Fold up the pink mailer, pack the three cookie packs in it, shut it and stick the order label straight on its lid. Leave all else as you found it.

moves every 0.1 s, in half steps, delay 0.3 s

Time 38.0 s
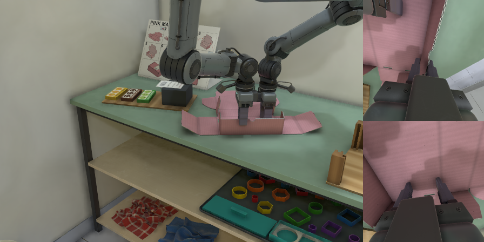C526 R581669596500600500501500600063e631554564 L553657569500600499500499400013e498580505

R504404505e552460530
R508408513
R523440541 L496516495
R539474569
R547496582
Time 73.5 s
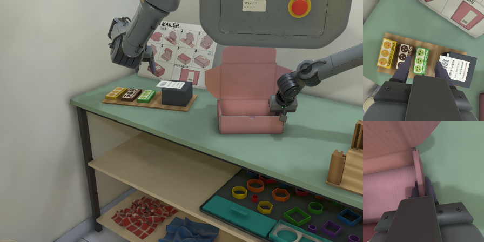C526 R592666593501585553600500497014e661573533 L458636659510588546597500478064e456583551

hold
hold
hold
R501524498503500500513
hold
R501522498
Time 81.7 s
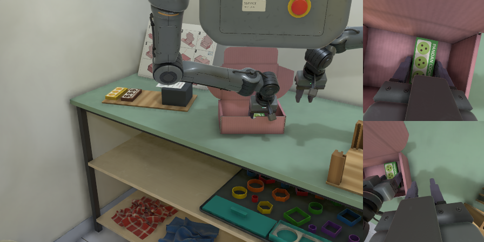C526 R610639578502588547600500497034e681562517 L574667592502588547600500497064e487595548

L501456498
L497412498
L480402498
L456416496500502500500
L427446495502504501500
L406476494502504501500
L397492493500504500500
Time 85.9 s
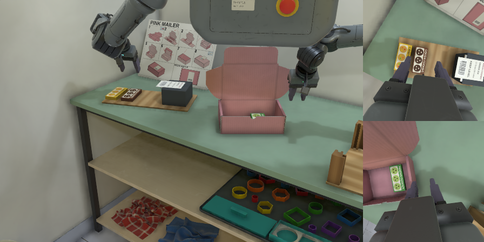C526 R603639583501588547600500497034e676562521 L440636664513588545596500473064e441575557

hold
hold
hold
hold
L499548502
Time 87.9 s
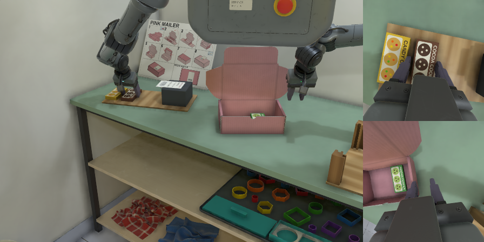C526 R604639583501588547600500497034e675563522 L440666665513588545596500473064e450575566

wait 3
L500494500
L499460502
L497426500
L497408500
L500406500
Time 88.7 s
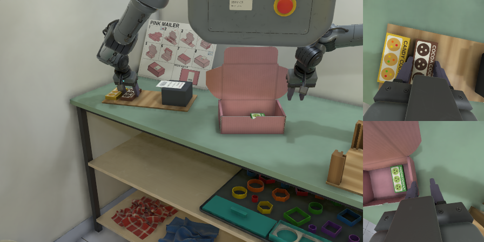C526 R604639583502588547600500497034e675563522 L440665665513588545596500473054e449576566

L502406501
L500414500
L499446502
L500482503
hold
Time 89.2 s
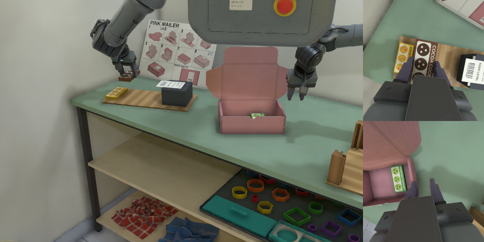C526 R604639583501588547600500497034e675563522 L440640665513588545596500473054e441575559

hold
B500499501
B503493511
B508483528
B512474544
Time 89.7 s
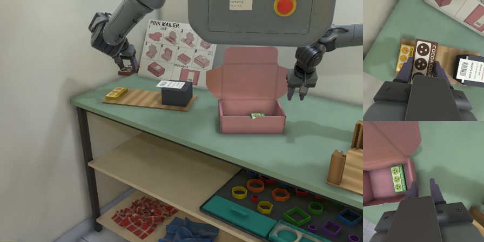C526 R604639583502588547600500497034e675563522 L440636665513588545596500473054e440574559

L504500501 B514471550
B512474545
B508482530
B503493512
hold
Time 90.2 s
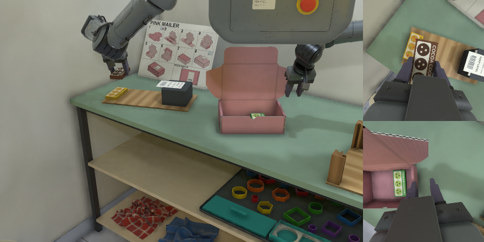C526 R603639593495588547599500510034e681563539 L430636652507588546599500486054e443574549

hold
hold
hold
hold
hold
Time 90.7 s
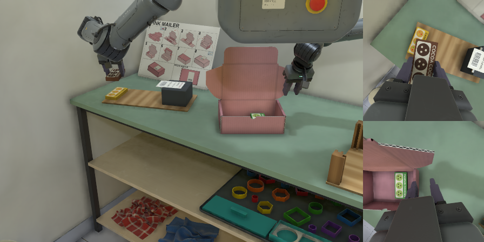C526 R602639595493588546599500514034e683563547 L427636648505588547599500489054e445574544

L538502478
L574504454
L591510442500498500500
L590508446
L588504449
L586504448
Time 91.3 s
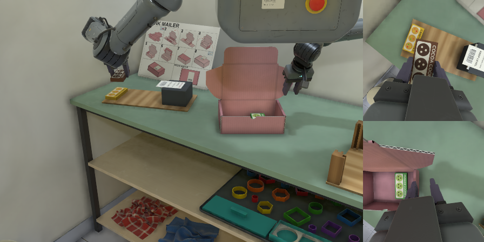C526 R602639596494588546599500514034e683563547 L435636644505588547599500489054e446579538

L587508447498498499500
L589508448
L589506448
L587506447500500500500
L587506447
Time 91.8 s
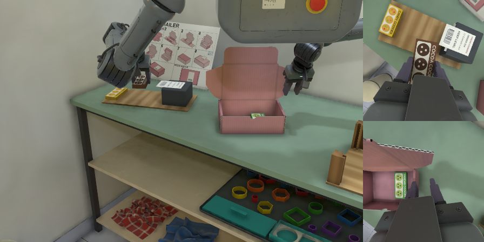C526 R603639595494588546599500514034e683563547 L459638628504588547600500491054e451588521

L589506448500498500500
L588504449
L587506447
L587506447
L589506448501498498500
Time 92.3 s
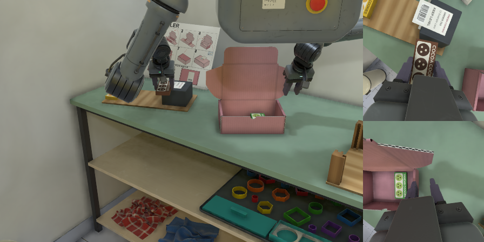C526 R603639595494588546599500514034e683563547 L483639613503588547600500493054e459594509

L588504449
L588504449
L588504455
L590504463
L595504477500498500500
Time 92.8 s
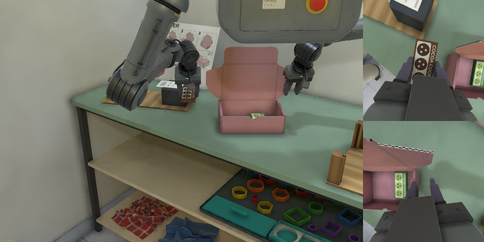C526 R603639595494588546599500514034e683563547 L507641598503588547600500494054e460594498

L600506487
L604506495
L603508500498500499500
L596516507
L582524509
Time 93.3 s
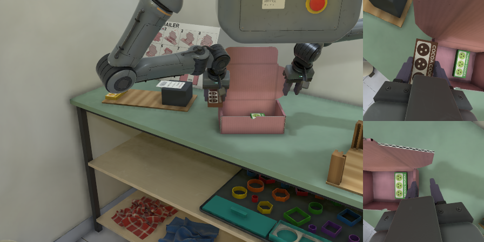C526 R602639595494588547599500514034e683563547 L532642590502588547600501496054e452589520

L550518506
L516506502
hold
hold
L502536501500498500500
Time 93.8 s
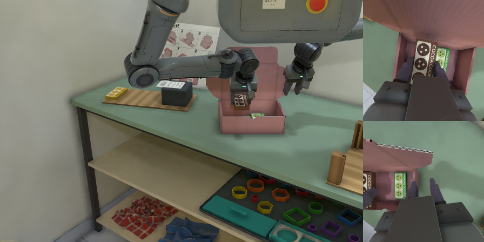C526 R603639596494588547599500514034e683563547 L555646591502588547600500496054e468593537

L504574505
L501586506e508492530
L500580503e511494523
L500556500
L501530496500500500510
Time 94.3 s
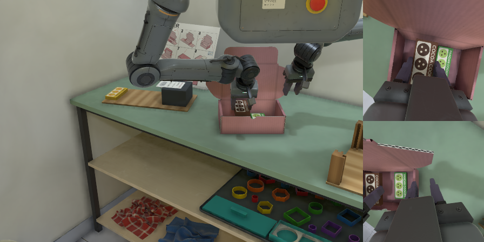C526 R603639595494588546599500514034e683563547 L555654592501588547600500497054e469593539

L498512499
hold
hold
hold
hold
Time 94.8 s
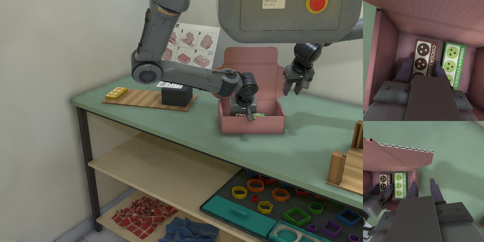C526 R603639595494588546599500514034e683562547 L555667592501588547600500497054e471592542

hold
hold
L501454498
L497412498
L478404497
L457416494500498500500
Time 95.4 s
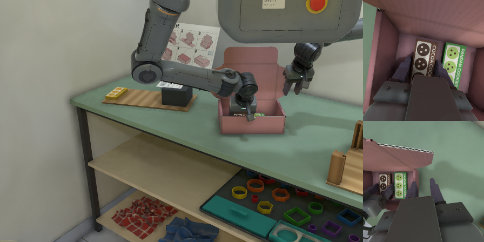C526 R603639595494588546599500514034e683562547 L555666592501588547600501497064e471592542

L431444490
L408474488
L395490489
L392494490
L395496492500498500500
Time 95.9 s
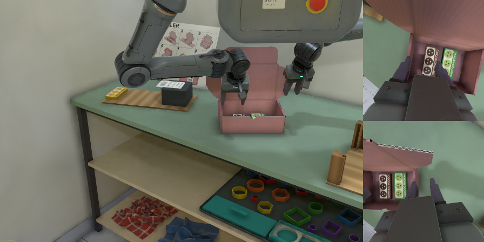C526 R603639595494588546599500514034e683562547 L544645590501588547600500497064e461591533

L396496497e462476412
L396496502e470476425
L393494505e472472439
L393494505e466464454
L395494506e458452473
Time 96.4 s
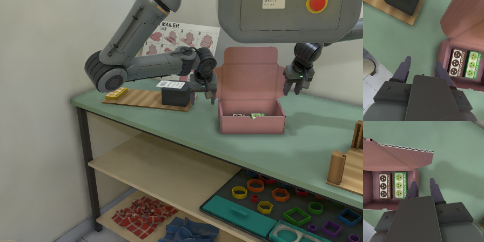C526 R603639595494588546599500514034e683562547 L515644589501588547600500498064e446585509

L395496506500498500500
L396496505
L394494504
L396494505
L395494506499498502500
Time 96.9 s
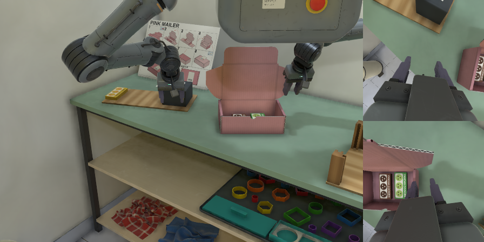C526 R602639596493588546599500514034e683562547 L486642590501588547600500499064e435574498

L396494505
L396494505
L396496505
L396496505e488466489
L396494505500498500500e491474491
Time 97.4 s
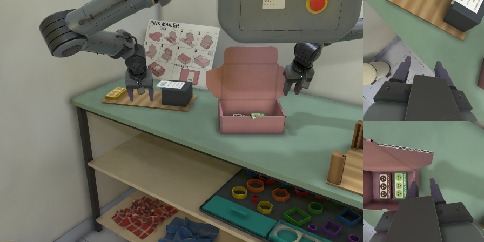C526 R603639595493588546599500514034e683562547 L457641592500589546600500499064e424556495

L396494505e495482494
L396494505e494486501
L396494505e494486505
L396494505502498501500e492486514
L395494506e491484523
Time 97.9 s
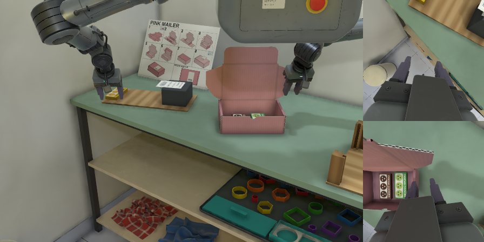C526 R603639595493588546599500514034e683562547 L428639594500588547600500500064e421547493

L396496505e490482527
L396494505
L397496503
L408496506500498500500
L418496505
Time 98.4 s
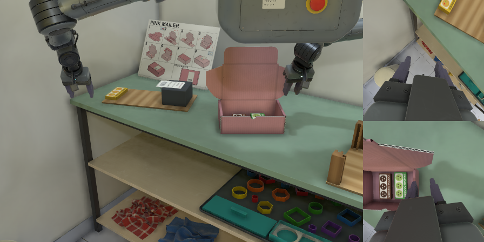C526 R603639595494588546599500514034e683562547 L400638595500588547600500501064e419543497

L434496502
L466496500
L491500499
hold
hold
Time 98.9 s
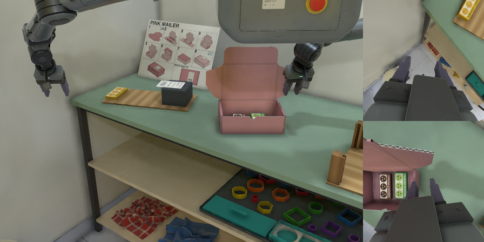C526 R602639596494588547599500514034e683563547 L378636597500588547600500501064e417539510

B501500497
B504501486
B510502470
B515502454
B519503443
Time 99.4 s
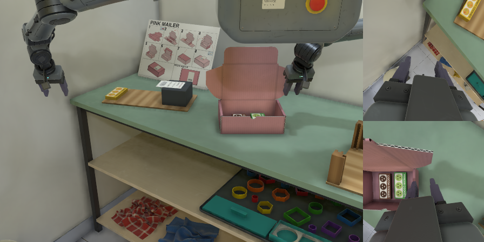C526 R603639595494588546599500513034e683563547 L378637598500588547600500501064e417539511

B521503436
B522503436
B520502440
B516502450
B511502464
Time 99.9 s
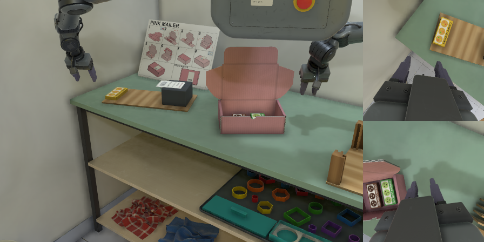C526 R621639595503588547600500493034e690563533 L401636642509588546598500481064e422539544

B506501482
hold
hold
hold
hold
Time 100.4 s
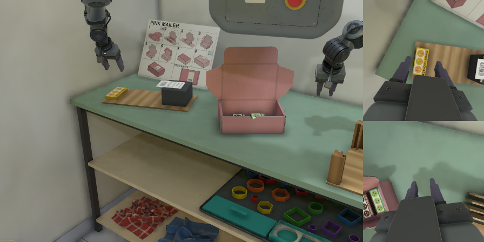C526 R634639592510588546598500479034e693563519 L423636670516588544595500467064e431539575

hold
hold
L500506500
L498532499
L500562500
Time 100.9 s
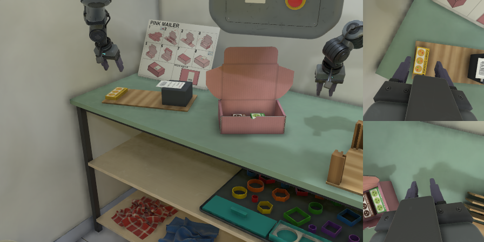C526 R634639592510588546598500480034e693563520 L422636669515588545595500468064e431539574

L502580501
L500594503
L502598501
L505572503
L502542501
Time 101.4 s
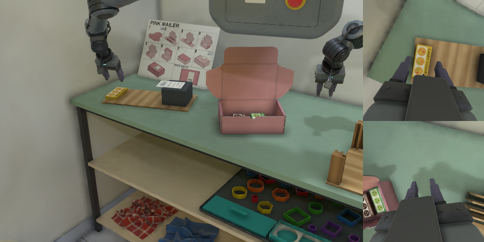C526 R634639592510588546598500480034e693563520 L422651669516588545595499468064e435549577

L497522500
L497514500
hold
L500502500
L498500499
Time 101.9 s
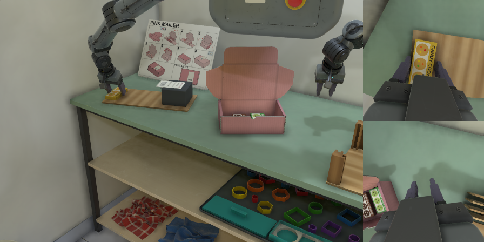C526 R634639592510588546598500480034e693563520 L423665669516588545595500468064e446562585

L498500499499500502476
hold
hold
hold
hold
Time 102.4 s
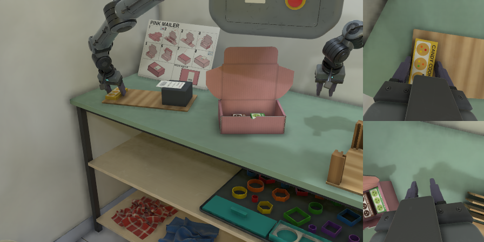C526 R634639592510588546598500480034e693563520 L423666669515588544595500468064e447562586

hold
hold
hold
L500492500
L498458499
L497422500
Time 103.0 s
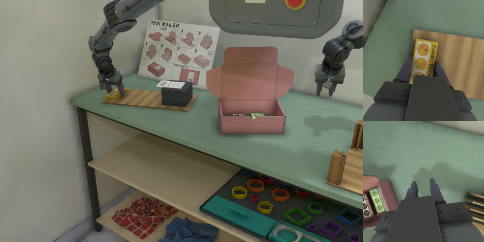C526 R634639592510588546598500480034e693563520 L423666669515588544595500468054e447562586

L496406499500500500500
L500406500
L503412500
L503418502e474442481
L502448501
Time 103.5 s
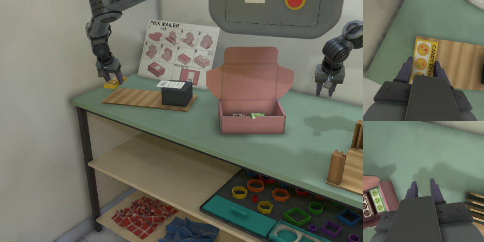C526 R634639592509588546598500480034e693563520 L422649669514589544595501468054e437552578

L500482500
hold
hold
hold
hold
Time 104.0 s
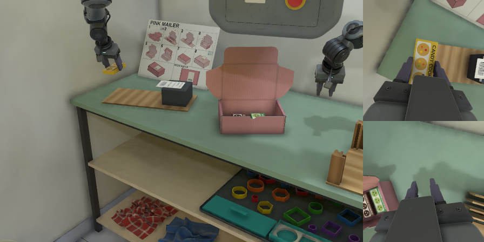C526 R634639592510588546598500480034e693563520 L423635669515588544595500468054e431540574

hold
L498502499
hold
hold
hold
L500498500
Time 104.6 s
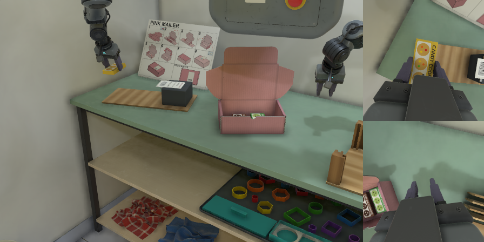C526 R634639592510588546598500480034e693563520 L422636669515588544595500468054e431540574

R500502500 L500492500
Re500490497 L500486500e500488497
Re499480494 L500480500e500480500
Re499476494 L500474500e500472500
Re498474496 L500470500e500470500
Re497470498 L500464500e500466500
Re496468499 L500462500e500462500
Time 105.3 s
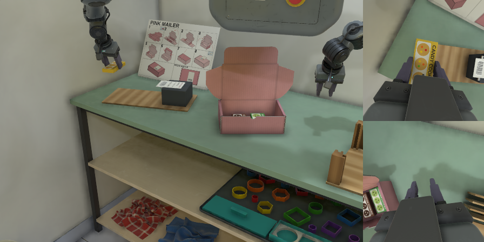C526 R634639592510588546598500480034e693560519 L422633669515588544595500468054e431538574

Re496468499 L500462500e500460500
Re494468501 L500460500e500460500
Re493468503 L500460500e500460500
Re492470504 L500462500e500462500
Re492474504 L500466500e500466500
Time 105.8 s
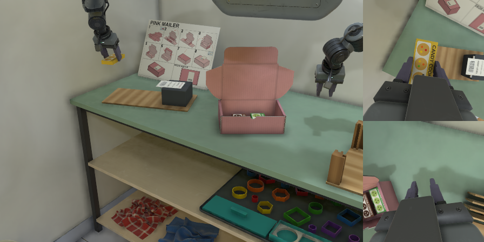C526 R634639592510588546598500480034e692553519 L422623669515588544595500468054e431528574

Re493478503 L500470500e500470500
R500498500e495482504 L500476500e500476500
Re496488502 L500482500e500482500
L500488500e500490500
Le500496500
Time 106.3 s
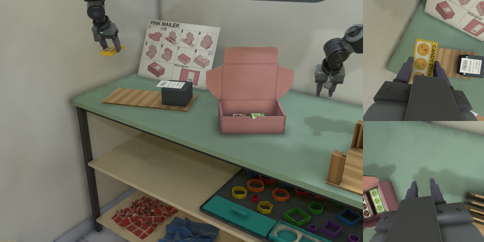C526 R634639592510588546598500480034e690545520 L423613669515588544595500468054e431518574

hold
hold
L499498502
hold
B499500502
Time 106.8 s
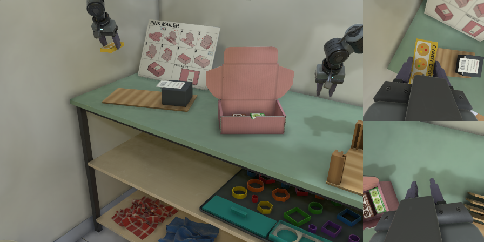C526 R634639592510588546598500480034e689543520 L423611669515588544595500468054e431515574

B496499511
B492498526
B487497543
B482496556
B479495563
B479495565
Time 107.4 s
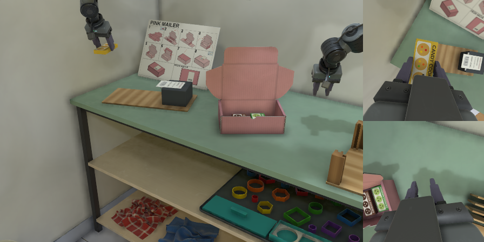C526 R629639594507588546599500485034e689543523 L414611659512588545596500473054e428515567

B481495561
B484496552
B488497539
B493498522
hold
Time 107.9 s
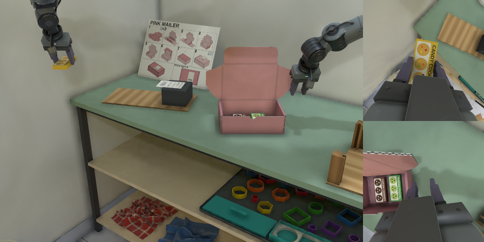C526 R607639596496588547600500508034e682543541 L383611610502588547600500496054e419515524

hold
hold
hold
hold
hold
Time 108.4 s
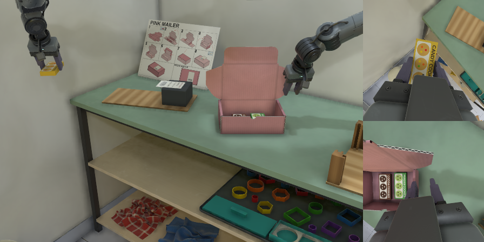C526 R603639596494588546599500514034e679543547 L378611597499588547600500502054e418515510

L547510499e504514471
L593520497e510532448
L609526492e516542443
L607522495e516536453
L606520496500502500500
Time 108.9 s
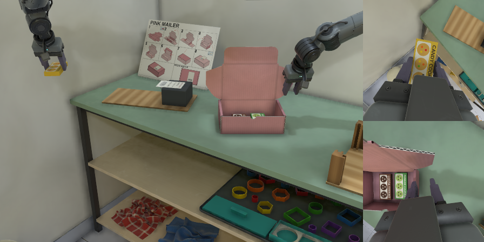C526 R602639596493588546599500514034e679543547 L384612597499589546600500502054e418516508

L607522495
L608524493501502498500
L608522496
L606522496e513524489
L606522496e513524495
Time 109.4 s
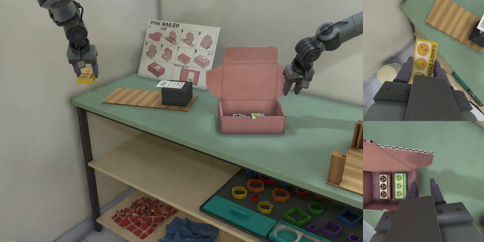C526 R603639596494588546599500514034e679543547 L414618595499589546600501501054e422526495

L607522495500502500500
L608522496
L608522496
L607522495
L607524495501502498500
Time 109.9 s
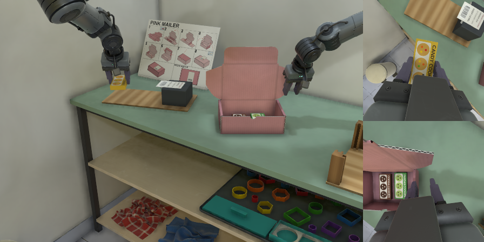C526 R603639596494588546599500514034e679543547 L443625593499588547600501500054e426534492

L607522495
L607522495
L607522495e540550509
L608522496500502500500
L606522496
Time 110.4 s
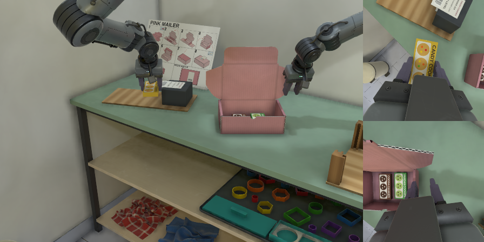C526 R603639596494588546599500514034e679543547 L473631591500588547600500499054e436547491

L607522495
L607522495
L607522495
L606520496500502500500e542534547
L607516498e547532555
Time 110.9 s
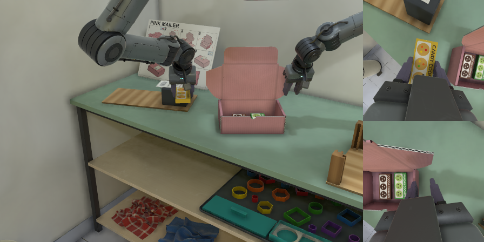C526 R603639596494588546599500514034e679543547 L502637590501588547600500498054e448561494

L606510502e554532558
L609506502
L608504503
L609502506500502500500
L609504506
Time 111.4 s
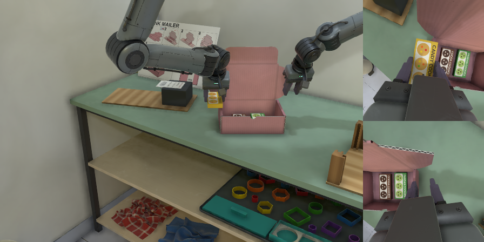C526 R603639596494588546599500514034e679543547 L532642589501588547600500498054e462571507

L599514506
L583524510
L549518508
hold
hold
